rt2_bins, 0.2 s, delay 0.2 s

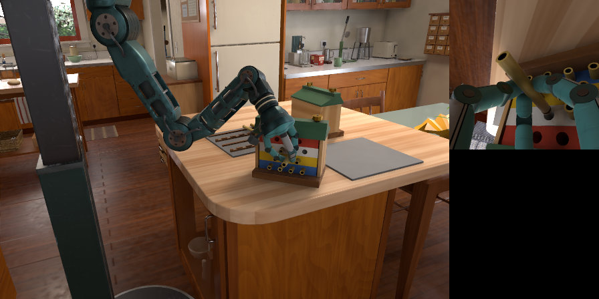R 474 -270 1018, 40 -8 -91, 23 97 2, 10, tips 0 -11 151, 17 10 153, -8 5 150. Base. Camera -23 -971 1377, 36 86 -37, 92 -40 -3

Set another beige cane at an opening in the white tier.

0 131 130 128 128 128 128 255 128 128 128 128 128 128 128 128 128 128 128 128
